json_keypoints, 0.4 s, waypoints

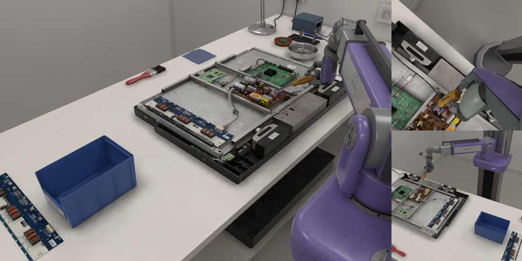R 474 -470 976, 81 -1 -59, -59 0 -81, 2, tips 16 31 121, 16 63 122, 7 32 70, -8 29 65, -17 31 57. Camera -45 626 1596, 57 -56 -59, -71 -70 -2
{"arm": {"points": [377.2, -469.0, 1047.2, 480.4, -469.7, 985.0, 467.4, -469.7, 967.3], "thumb": [15.9, 30.9, 121.5], "index": [16.0, 63.4, 122.4], "middle": [6.9, 32.4, 70.1], "ring": [-7.8, 28.7, 64.5], "little": [-16.9, 30.8, 57.0]}}

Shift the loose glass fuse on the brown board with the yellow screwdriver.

{"arm": {"points": [379.9, -470.4, 1048.4, 482.4, -471.0, 985.2, 470.5, -471.0, 969.1], "thumb": [18.8, 61.4, 107.3], "index": [21.9, 28.8, 107.5], "middle": [6.9, 32.4, 69.9], "ring": [-8.1, 28.9, 63.0], "little": [-16.4, 31.0, 58.1]}}
